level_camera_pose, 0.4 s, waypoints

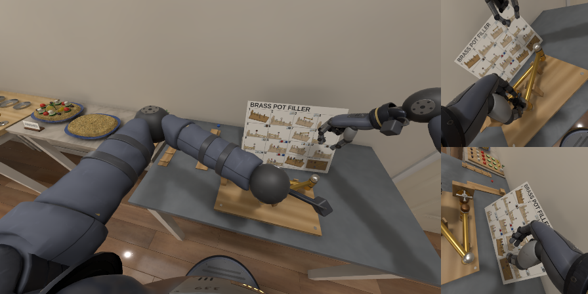R 375 367 356, 0 100 0, -59 0 81, 22, tips 15 29 124, 23 66 126, 7 65 125, -10 40 66, -22 39 60. L 155 443 221, 0 100 0, -49 0 -87, 16, tips 15 -25 124, 15 -69 126, 7 -43 72, -10 -41 65, -21 -39 58. Base. Camera 610, 0 73 68, 100 0 0
R594592339500600500441500581022t500500500i500500500m500500500r500500500l500500500 L539611305500600500451500413016t500500500i500500500m500500500r500500500l500500500 B500500500

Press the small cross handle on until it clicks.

R594592339500600500442500581023 L538609305500600500451500413017m500500501r500500501l500500502
